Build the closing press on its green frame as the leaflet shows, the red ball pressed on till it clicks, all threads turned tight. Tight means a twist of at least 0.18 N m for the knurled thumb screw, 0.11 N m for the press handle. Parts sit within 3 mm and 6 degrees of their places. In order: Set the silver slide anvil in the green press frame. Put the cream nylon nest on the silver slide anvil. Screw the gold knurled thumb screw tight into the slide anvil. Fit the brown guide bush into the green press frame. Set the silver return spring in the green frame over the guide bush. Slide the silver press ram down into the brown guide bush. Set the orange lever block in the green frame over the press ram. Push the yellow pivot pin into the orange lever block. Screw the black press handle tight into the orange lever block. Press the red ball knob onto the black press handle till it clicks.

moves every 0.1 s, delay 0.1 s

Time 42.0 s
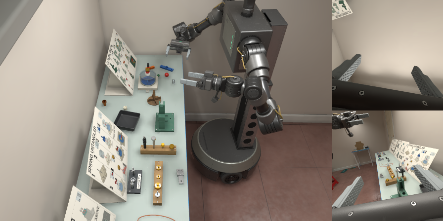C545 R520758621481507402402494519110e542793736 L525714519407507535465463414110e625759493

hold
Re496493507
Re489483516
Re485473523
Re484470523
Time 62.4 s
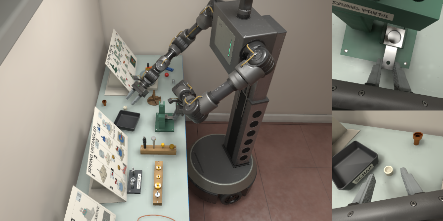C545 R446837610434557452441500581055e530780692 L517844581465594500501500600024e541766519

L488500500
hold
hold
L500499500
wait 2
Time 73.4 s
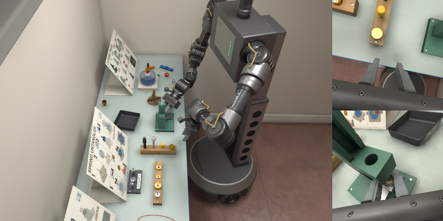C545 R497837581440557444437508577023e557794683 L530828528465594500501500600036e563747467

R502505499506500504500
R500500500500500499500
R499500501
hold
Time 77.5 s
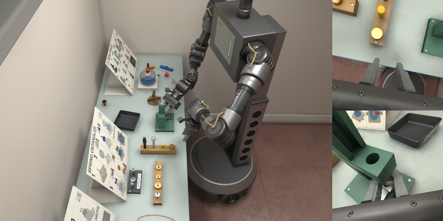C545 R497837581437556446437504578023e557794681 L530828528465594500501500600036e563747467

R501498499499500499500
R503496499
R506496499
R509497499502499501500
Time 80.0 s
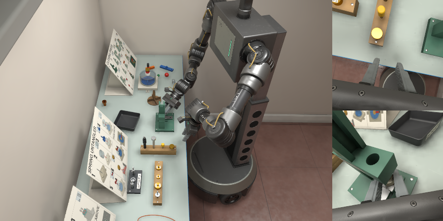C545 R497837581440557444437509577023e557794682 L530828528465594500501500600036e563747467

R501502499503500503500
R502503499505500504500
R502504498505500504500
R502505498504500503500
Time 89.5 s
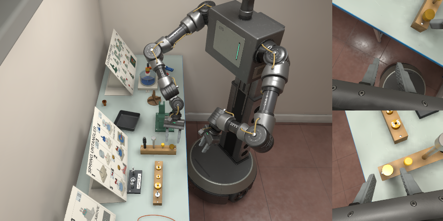C545 R514830522491585448401500517052e488743606 L554828509466594490473500596036e603747459

hold
hold
R500507497500499500490
R499515493
R499519490
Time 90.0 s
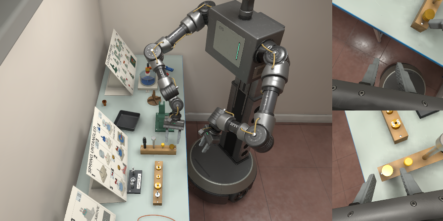C545 R514832521491585448401500516052e488744606 L554828509466594490473500596036e603747459

R498516490
R499509494
hold
hold
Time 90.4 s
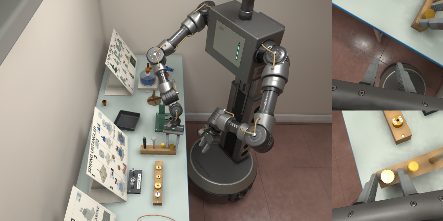C545 R513838518491585448401500516042e492747603 L554828509466594491473500596036e603747459

R499500500500500500460
R499500500500500500460
R500500500500500500460
R501499500500500500472
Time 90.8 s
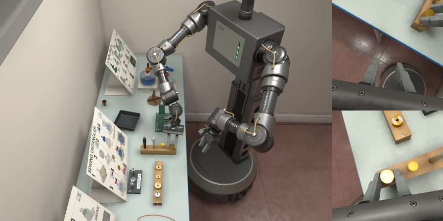C545 R513838518491585448401500516027e492747603 L554828509466594490473500596036e603747459

hold
R500499500
hold
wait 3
R500491500
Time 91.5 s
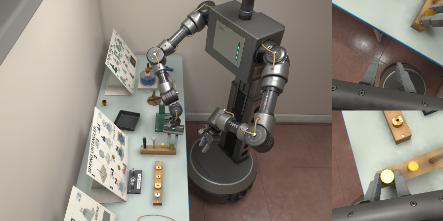C545 R513838518491585448401500516027e492747603 L554828509466594490473500596036e603747459

R500481501
R501476504500501500500
R503478511500503500500
R509482527501505500500e487491513
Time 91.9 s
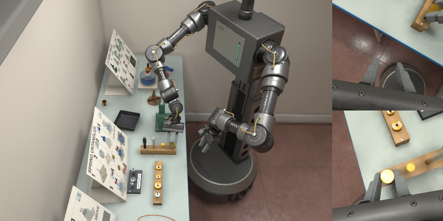C545 R513832518491585448401500516027e489744604 L554828509466594491473500596036e603747459

R514488543501507500500e486497522
R517495556501508500500e487505530
R518500563500509499500e491512534
R516504567500510499500e492515538
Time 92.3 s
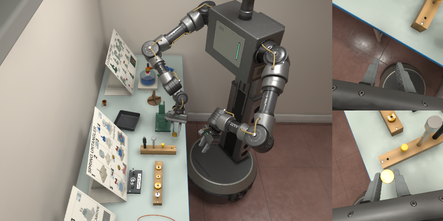C545 R518826533487585449403499525027e484743612 L554828509466594491473500596036e603747459

R511506568500511500500e493516541
R501507567500511500500e493512548
R492508566500511500500e491506556
R481506558500510500500
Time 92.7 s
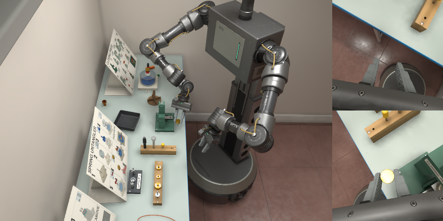C545 R522828560480585451408500539027e481748629 L554828509466594491473500596036e603748459

R475506548500509500500
R476510530500507500500e499501546
R483514514e505509533
R492511504499501501500
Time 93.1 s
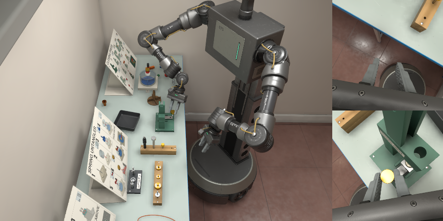C545 R514831579474585455413500550027e478747650 L554828509466594490473500596036e603747459

R497504500
hold
R500499499500500500500
hold
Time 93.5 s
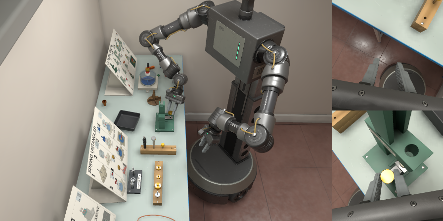C545 R511834580473585454414500551027e480750655 L554828509466594490473500596036e603747459

hold
R501500500
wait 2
R500501501
R500503501
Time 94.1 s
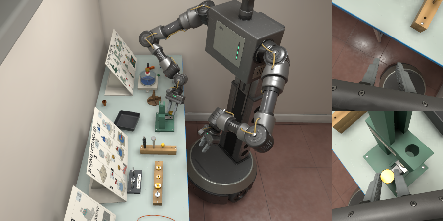C545 R512834580473585454414500551027e480750655 L554828509466594490473500596036e603747459

R500505501
R500505500500500499500
R500506500
R500506500
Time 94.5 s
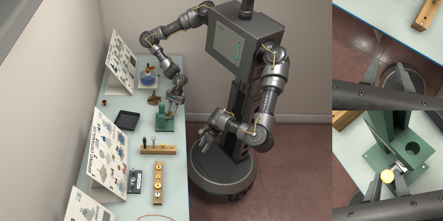C545 R512836581473585454414500551027e480751655 L554828509466594490473500596036e603747459

R501506500
R501505500
R500505500
R500505500
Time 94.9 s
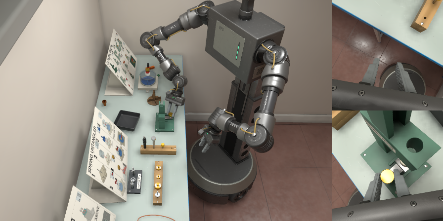C545 R512838580473585454414500551027e481752655 L554828509466594490473500596036e603747459

R500504500
hold
hold
R500500500500505500500
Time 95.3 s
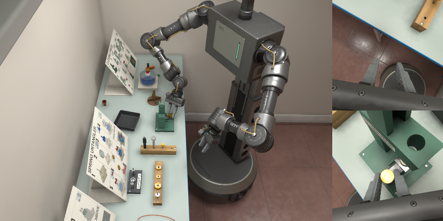C545 R512840580473585454414500551027e481753654 L554828509466594490473500596036e603747459

R500500500500510500500
R500500501500515500500
R500500501500517500500
R500500500500518500500
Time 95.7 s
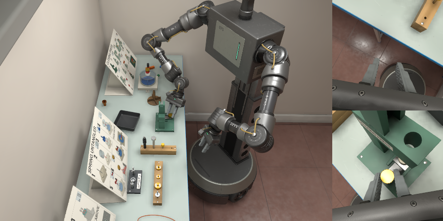C545 R511840581468585458421500561027e483756654 L554828509466594491473500596036e603747459

R501500500500518500500
R501500500500518500500
R501500500500518500500
R501500500500516500500
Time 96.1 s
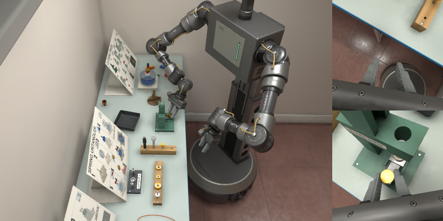C545 R511840581458585467438500579027e491766657 L554828509466594490473500596036e603747459

R501501501500513500510
R501501501500508500503
hold
R505500502
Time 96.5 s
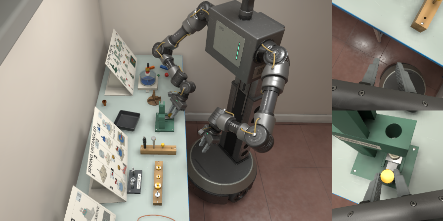C545 R511840581453585476454500589033e499774659 L554828509466594491473500596036e603747459

R509499505
R508499506
R502500504
R494501500
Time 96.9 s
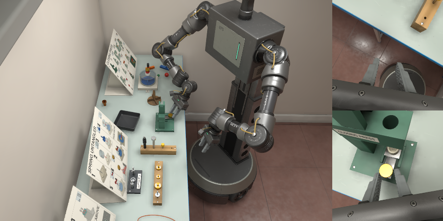C545 R514840582453585476454500589030e498773658 L554828509466594490473500596036e603747459

R488500496
R484500494
R486500493
R491500493
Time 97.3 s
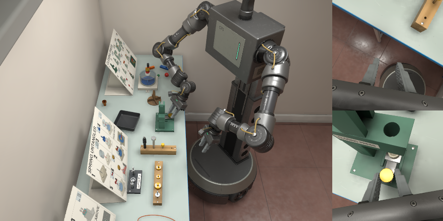C545 R511840581453585475454500589030e500774660 L554828509466594491473500596036e603747459

R498500494
R506500498
R512500503
R516500506
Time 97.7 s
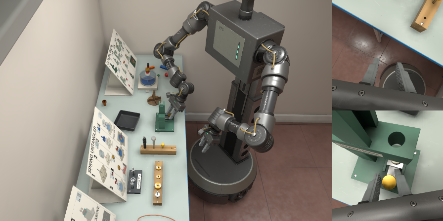C545 R509840579453585476454500589030e501775659 L554828509466594490473500596036e603747459

R515499508
R509499507
R502499506
R494501502
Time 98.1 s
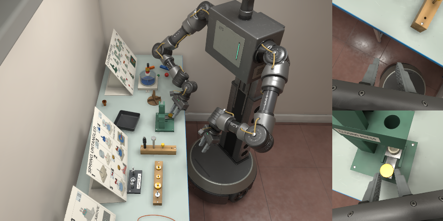C545 R514840582453585476454500589030e499774658 L554828509466594490473500596036e603747459

R489501497
R484501493
R485500492
R491500493
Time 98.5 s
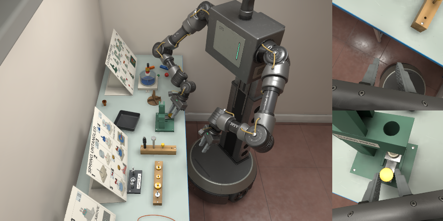C545 R511840581453585475454500589030e499774660 L554828509466594491473500596036e603747459

R499500494
R507500498
R512499503
R515499506
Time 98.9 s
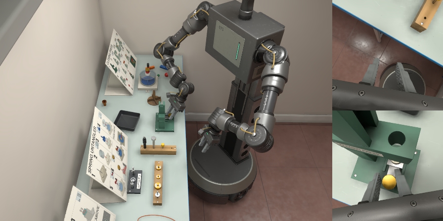C545 R509840579453585476454500589030e501775659 L554828509466594490473500596036e603747459

R515499507
R510499507
R502500506
R494500502
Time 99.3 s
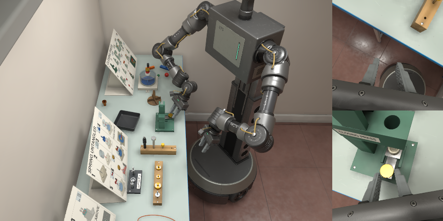C545 R514840582453585476454500589030e499774658 L554828509466594490473500596036e603747459

R488501497
R485500494
R485500493
R491500493
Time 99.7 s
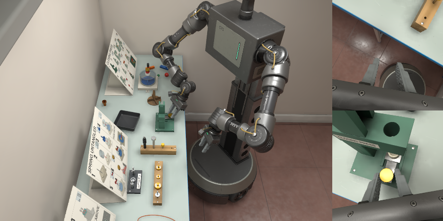C545 R511840581453585475454500589030e500774660 L554828509466594490473500596036e603747459

R498500494
R506500498
R512500503
R516499506
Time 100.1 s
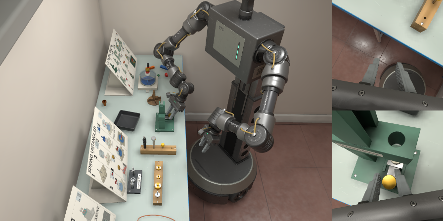C545 R509840579453585476454500589030e501775659 L554828509466594490473500596036e603747459

R515499508
R510499507
R502500506
R493500502
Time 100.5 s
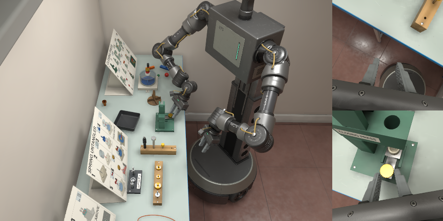C545 R514840582453585476454500589030e499774658 L554828509466594490473500596036e603747459

R488501497
R485501493
R485501493
R491500493
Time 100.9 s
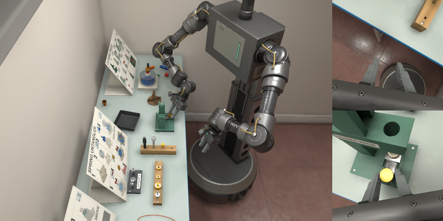C545 R511840581453585475454500589030e499774659 L554828509466594491473500596036e603747459

R498500494
R507499498
R512499504
R516499507
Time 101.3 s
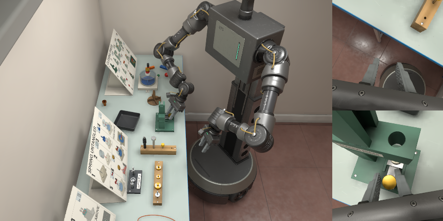C545 R509840579453585476454500589030e501775659 L554828509466594490473500596036e603747459

R515499507
R509500507
R502500506
R494500502
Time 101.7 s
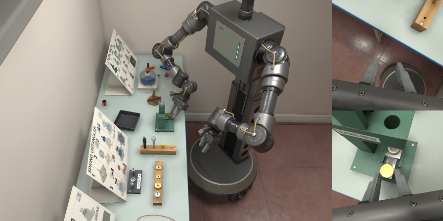C545 R514840582453585476454500589030e499774658 L554828509466594490473500596036e603747459

R489500497
R489500497
hold
hold
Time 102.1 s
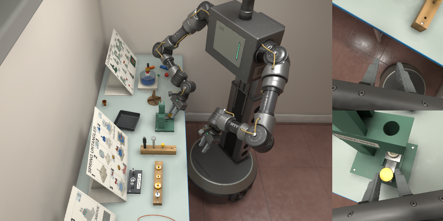C545 R512840581453585475454500589030e499774659 L554828509466594491473500596036e603747459

hold
hold
R493500498
R489500494
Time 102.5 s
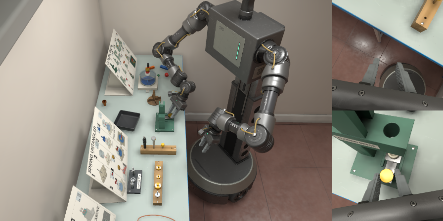C545 R511840581453585475454500589030e499774659 L554828509466594491473500596036e603747459

R491500493
R498500494
R507500499
R513500504
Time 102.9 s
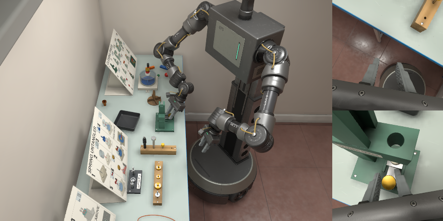C545 R509840579453585476454500589030e501775660 L554828509466594490473500596036e603747459

R516500507
R514500507
R509499507
R502499506
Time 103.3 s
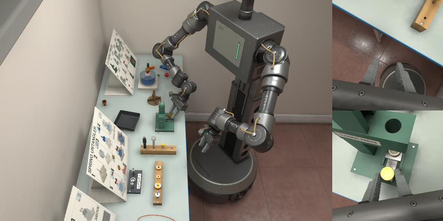C545 R513840582453585476454500589030e499774658 L554828509466594490473500596036e603747459

R494500502
R488501496
R484501493
R485501493
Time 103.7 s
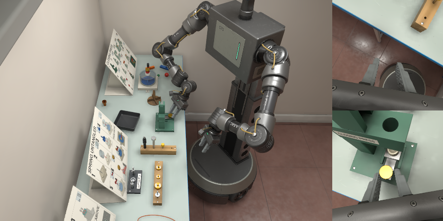C545 R512840582453585475454500589030e499774659 L554828509466594490473500596036e603747459

R491500493
R498500494
R507499498
R513499504
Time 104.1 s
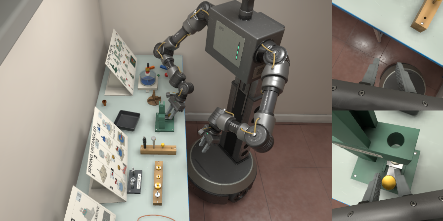C545 R509840579453585476454500589030e501775659 L554828509466594490473500596036e603747459

R516499507
R515499507
R509500507
R502500506
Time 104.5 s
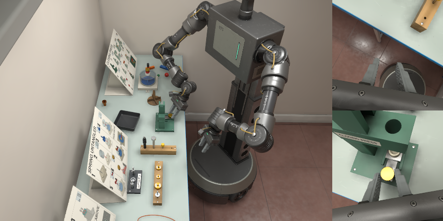C545 R513840582453585476454500589030e499774658 L554828509466594490473500596036e603747459

R494500502
R489500497
R485500494
R485501492
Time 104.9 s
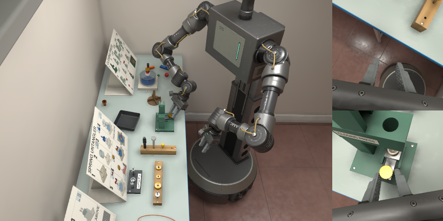C545 R512840582453585475454500589030e499774659 L554828509466594490473500596036e603747459

R491501493
R498500494
R506499498
R512499503
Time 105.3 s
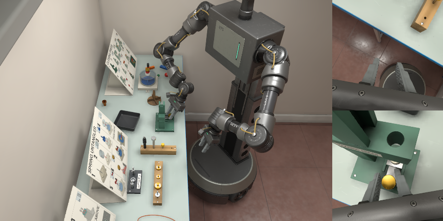C545 R509840579453585476454500589030e501775659 L554828509466594490473500596036e603747459

R516499507
R516499508
R510499507
R502500506
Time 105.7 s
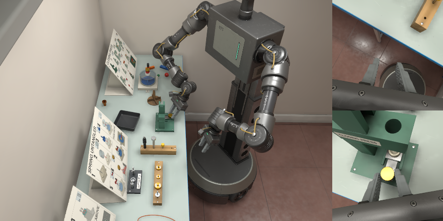C545 R513840582453585476454500589030e499774658 L554828509466594490473500596036e603747459

R493500502
R488500497
R484500493
R485501492
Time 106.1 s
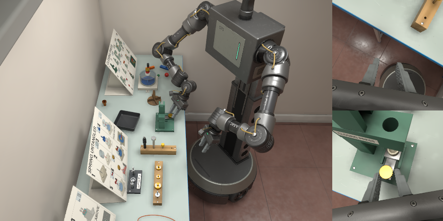C545 R512840582453585475454500589030e499774659 L554828509466594490473500596036e603747459

R491501493
R499500494
R507499498
R512499504
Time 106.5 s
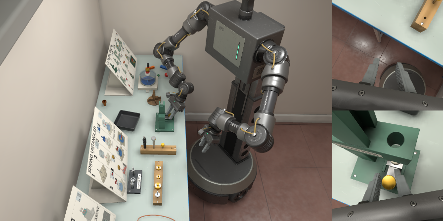C545 R509840579453585476454500589030e501775659 L554828509466594490473500596036e603747459

R516499507
R515499507
R510500507
R502500506
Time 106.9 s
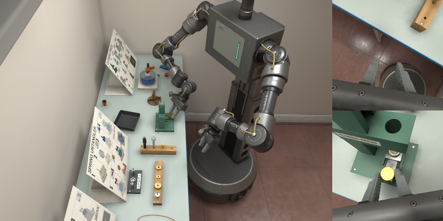C545 R513840582453585476454500589030e500774658 L554828509466594490473500596036e603747459

R494500502
R488500497
R485500494
R485500492
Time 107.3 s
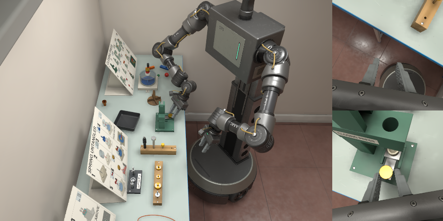C545 R512840582453585475454500589030e499774659 L554828509466594490473500596036e603747459

R491500493
R498500494
R507500499
R512500504
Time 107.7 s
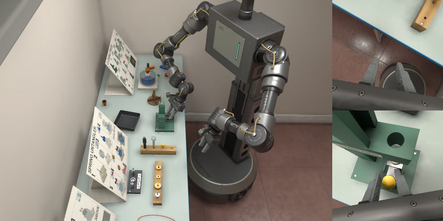C545 R509840579453585476454500589030e501775659 L554828509466594490473500596036e603747459

R516499506
R515499507
R509499507
R502500506
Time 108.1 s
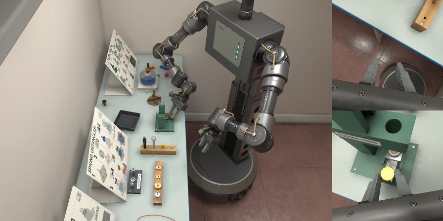C545 R513840582453585476454500589030e500774658 L554828509466594490473500596036e603747459

R493500502
R489501497
R485500494
R485500492
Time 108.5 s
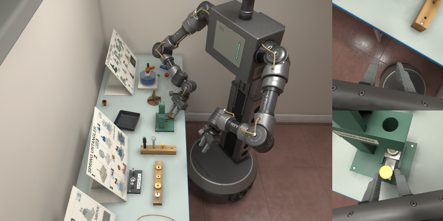C545 R512840582453585475454500589030e499774659 L554828509466594491473500596036e603747459

R490500493
R498500494
R507500499
R511500503
